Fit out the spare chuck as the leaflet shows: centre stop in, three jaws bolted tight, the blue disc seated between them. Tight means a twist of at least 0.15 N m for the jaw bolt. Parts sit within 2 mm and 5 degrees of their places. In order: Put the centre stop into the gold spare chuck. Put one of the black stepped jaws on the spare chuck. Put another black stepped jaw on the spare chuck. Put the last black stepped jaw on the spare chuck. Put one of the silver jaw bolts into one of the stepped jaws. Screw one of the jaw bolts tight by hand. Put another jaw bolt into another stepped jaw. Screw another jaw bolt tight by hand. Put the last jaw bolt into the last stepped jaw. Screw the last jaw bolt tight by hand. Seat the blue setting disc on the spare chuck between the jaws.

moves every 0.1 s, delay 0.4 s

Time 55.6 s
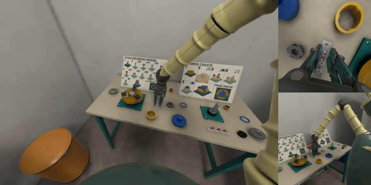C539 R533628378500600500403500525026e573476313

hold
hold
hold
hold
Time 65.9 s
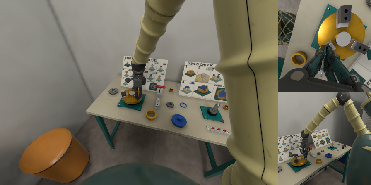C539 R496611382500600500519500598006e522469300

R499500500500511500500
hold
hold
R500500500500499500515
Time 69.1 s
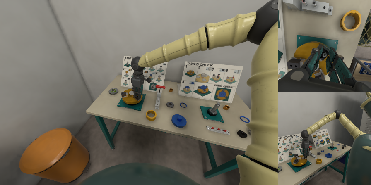C539 R495611382500600500469500405021e594504333

R500500500500447500500e511522508
R499500499500457500500
R499500500500478500500
R500500500
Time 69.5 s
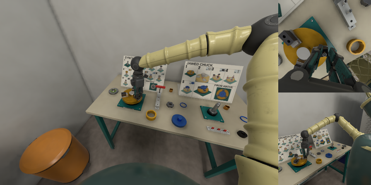C539 R495611382500600500548500412021e600514337

hold
R500500500500500500479
hold
hold
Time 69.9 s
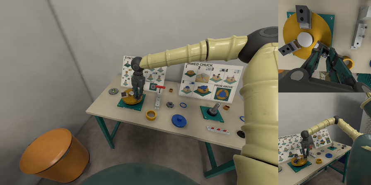C539 R495612382500600500589500454021e603520339

hold
R500499500500503500500
R500499500500520500500e497494498
R500499500500540500500
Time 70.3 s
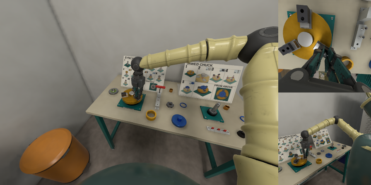C539 R495612382500600500589500454008e603520339

R500499500500550500500e491481493
R500499500500552500500
R500499500500551500500e488479492
R500499500500551500500
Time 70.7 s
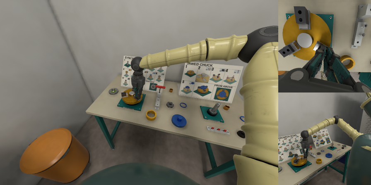C539 R495612382500600500583500444006e602519339

R500499500500552500500e486478491
R500499500500552500500
R500499500500552500500e482476489
R500499500500552499500e480476489
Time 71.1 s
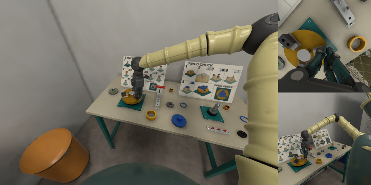C539 R495612382500600500521500402006e598510335

R500499500500552500500
R500499500500552500500e476475487
R500498500500551499500
R500498500500551499500e471475485
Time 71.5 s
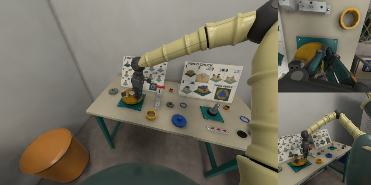C539 R495612382499600500446500416006e591501331

R500498500500552500500
R500498500500552500500e467476484
R500498500500552499500
R500498500500552499500e463479482
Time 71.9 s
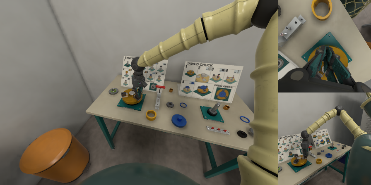C539 R495612382499600500402499479006e581490326

R500498500500551500500
R500497500500551500500e461483481
R500497500500552499500
R500497500500552499500e458487481
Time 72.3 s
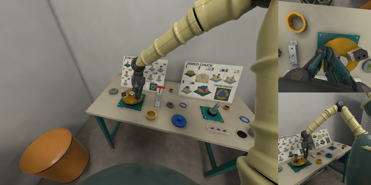C539 R495612382499600500416499554006e567480319

R499497500500551500500
R500497500500551500500
R500497500500551499500e456494481
R499497500500549499500
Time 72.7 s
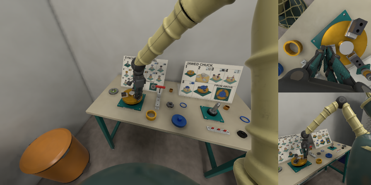C539 R495612382499600500479500598006e550473311

R499497500500532499500
R499497500501512499500
hold
hold
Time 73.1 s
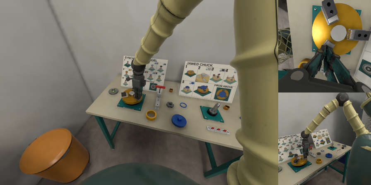C539 R495612382499600500554501584006e532470305

R500497500500499500514
hold
hold
hold
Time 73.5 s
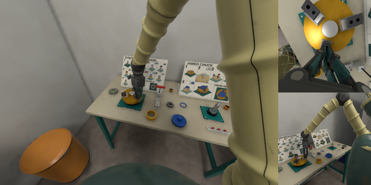C539 R495612382500600500576500565006e524470301

R500500500500490500500e512500504
R500500500500469500500
R501501499500453500500e540502516
R501501499500447500500
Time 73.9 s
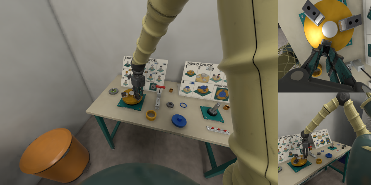C539 R495612382500600500575500566020e524470301

R499500500500446500500e544508519
R499500500500447500500
R500500500500447500500e543513519
R500501500500447499500e543516519
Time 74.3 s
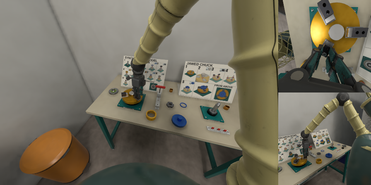C539 R495612382500600500543500590020e534470305

R500501500500447500500
R500500500500447500500e539519518
R500500500500447500500
R500500500500448499500e535523518
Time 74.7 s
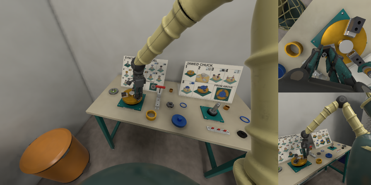C539 R495612382500600500464500593020e553474313

R500501500500448499500
R500501500500447500500e531526516
R499500499500447500500
R499500499500447500500e527527515
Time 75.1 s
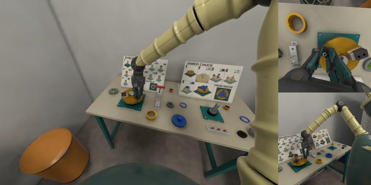C539 R495612382500600500408499539020e570482320

R499500500499447500500
R500501500499447500500e522526513
R500501500500447500500e521525511
R500500499501447500500
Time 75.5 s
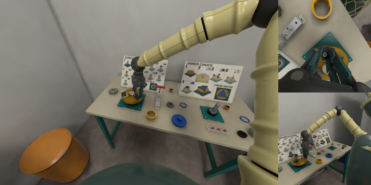C539 R495612382500600501408500461020e584492327

R500500500500447499500e515524510
R500501500500447499500
R499501500500446500500e513523509
R499500499500446500500
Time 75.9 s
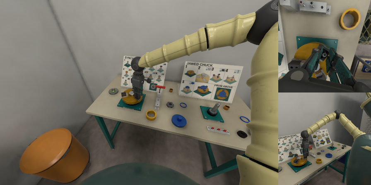C539 R495612382499600500464500407020e594504333

R500500500500447500500e511522508
R499501500500447500500
R500501500500457500500e507517505
R500500499500478500500
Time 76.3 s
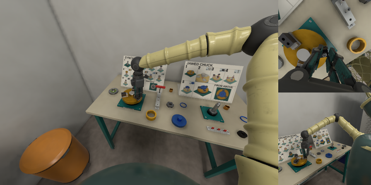C539 R495612382500600500543500410020e600514337

hold
R499499500
R499500500500500500479
R500500500
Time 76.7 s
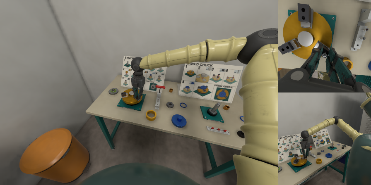C539 R495612382500600501593500463020e604522339

hold
hold
R500499500500503499500
R500499500500520500500
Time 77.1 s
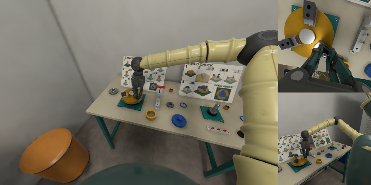C539 R495612382499600500595501468016e604523340

R500499500500540500500e494486496
R500499500500551500500
R500499500500553500500e490480493
R500499500500553500500
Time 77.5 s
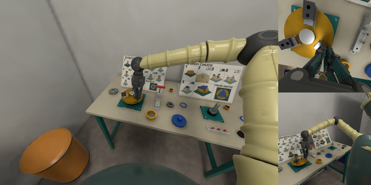C539 R495612382500600500594500466006e604522340

R500499500500553500500e488479492
R500499500500553500500
R500499500500553500500e485477491
R500499500500553500500
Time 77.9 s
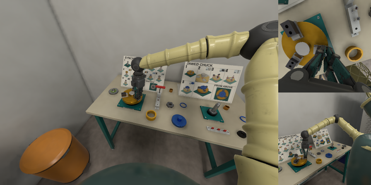C539 R495612382499600500551500414006e601515337

R500499500500553500500e482476489
R500499500500553499500
R500499500500553500500e478476488
R500498500500553500500
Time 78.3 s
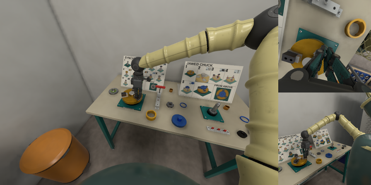C539 R495612382499600500474500403006e595506334

R500498500500552500500e473475486
R500498500500552499500
R500498500500553500500e468476484
R500498500500553500500
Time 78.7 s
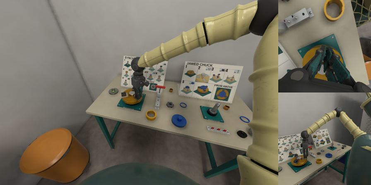C539 R495612382499600500412499452006e586495329

R500498500500553500500e464478483
R500498500500553499500
R500498500500553499500e460481482
R500497500500552499500
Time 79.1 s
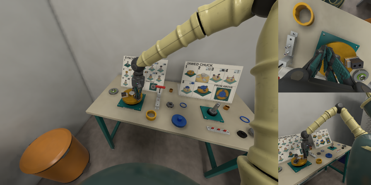C539 R495612382499600500404499529006e574485322

R500497500500552500500
R500497500500553500500e457488480
R500497500500553499500e457491481
R500497500500552499500
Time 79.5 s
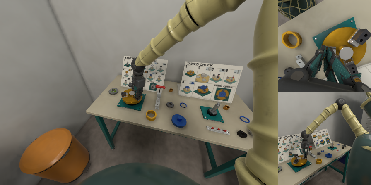C539 R495613382499600500454500589006e558476315

R499497500500550499500e457494482
R499497500501533499500
R500497500501512499500
hold
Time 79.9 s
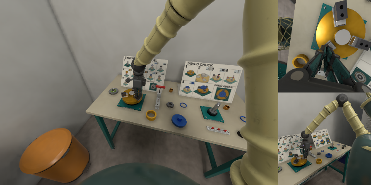C539 R495613382499600500532501595006e540471308

hold
R500497500500499500514
hold
hold
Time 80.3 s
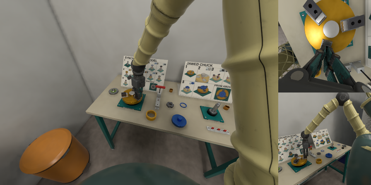C539 R496613382500600500573500568006e528470303

hold
R499501499500490500500
R499500499500469500500
R501500500500453499500e539504515
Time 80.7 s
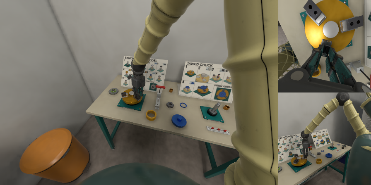C539 R495612382499600500573500569020e528470303

R501500501500447499500
R500501500500447500500
R499500500500447500500e544511519
R500500499500447500500
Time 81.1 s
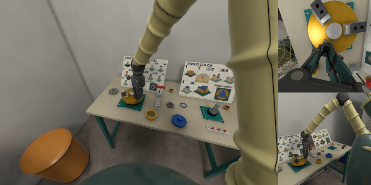C539 R495612382500600500557500582020e533470305

R501500501500447500500e543517519
R500501500500447500500
R499500500500447500500e538521519
R500500499500447499500
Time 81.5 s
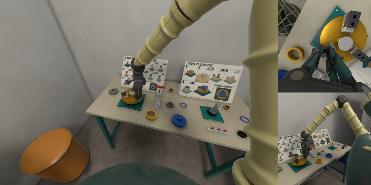C539 R495612382500600500480500598020e551473312

R500500500500447499500e534524517
R500501500499447500500
R500501500499447500500e531527516
R500501499500447500500e527526515
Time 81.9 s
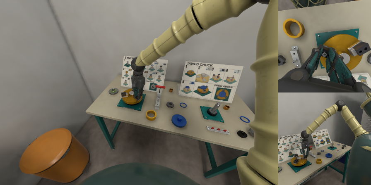C539 R495612382500600501415499553020e569481320

R499500499500447500500
R499500500500447500500e522526513
R500501500500447500500
R500501500500447500500e519525511
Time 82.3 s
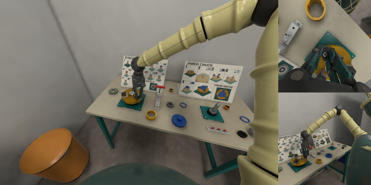C539 R495612382500600500406500466020e585495328

R499500499500447500500e517525511
R499501499500447500500
R500501500500447500500e513523509
R500500500500447499500
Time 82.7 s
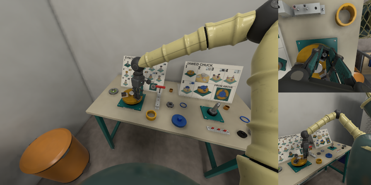C539 R495612382500600500450500413020e592503332

R500501500500447500500e511523508
R499501499500447500500
R500501500500447500500e509521507
R499501500500457500500
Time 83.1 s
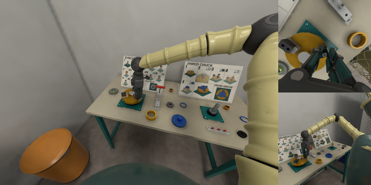C539 R495612382500600500528500404020e599513337

R499501500500478500500
R500501499500494499479
hold
R499501499500500500500
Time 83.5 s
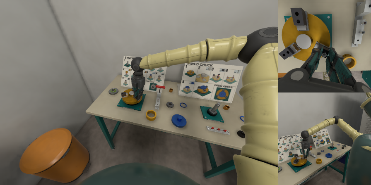C539 R495612382500600500588500453020e604522339

R500500500
R500500500500503500500
R500500500500520500500e497496499
R500500500500541500500
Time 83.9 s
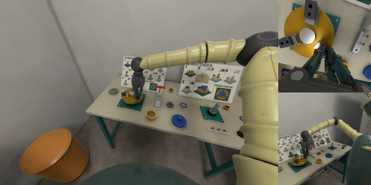C539 R495612382500600500596500472007e604524340

R500500500500551500500e492482494
R500500500500553500500
R500500500500553500500e490480493
R500500500500552500500
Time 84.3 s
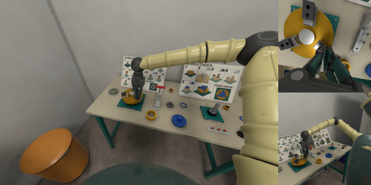C539 R495612382500600501592500460006e604523340

R500499500500552500500e488479492
R500499500500553500500
R500499500500553500500e485477491
R500499500500553500500
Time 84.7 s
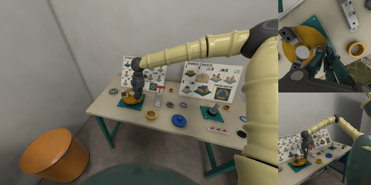C539 R495612382500600500537501407006e600514337

R500499500500553500500e481476489
R500499500500553500500
R500499500500553500500e477475487
R500499500500552500500
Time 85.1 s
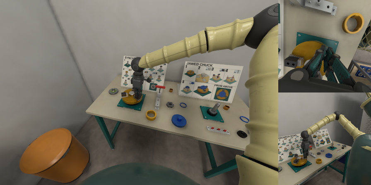C539 R495612382499600500460500409006e594505334

R500499500500552500500e472475486
R500499500500553499500e470476485
R500499500500553499500
R500499500500553500500e465477483
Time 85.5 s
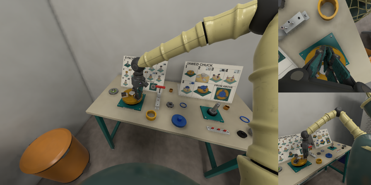C539 R495612382499600500403499474006e582492327

R500499500500553500500
R500499500500553500500e461480482
R500499500500552499500
R500498500500552499500e459484481
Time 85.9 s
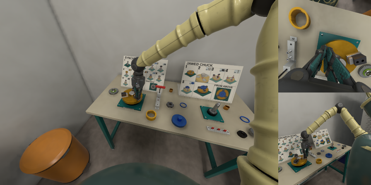C539 R495612382499600500409499542006e572484322

R500498500500553499500
R500498500501553499500e457488481
R500498500500552499500
R500498500500550500500
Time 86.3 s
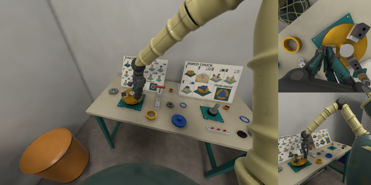C539 R495613382499600500467500594006e556475315

R500498500501533499500
R499498500501512499500
hold
R500498500
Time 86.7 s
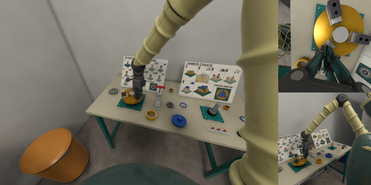C539 R495613382499600500545501590006e539471308

R500498500500499500514
hold
R500498500500500500500
hold
